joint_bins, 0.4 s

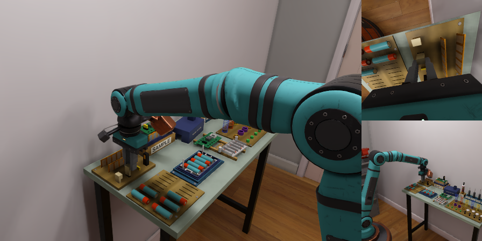R joints -1 16 94 0 70 83, 803 18 829, 0 1 -100, 99 15 0, 19. Camera 201 407 1348, 63 -64 -45, -69 -72 6

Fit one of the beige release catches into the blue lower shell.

146 118 126 128 140 110 37
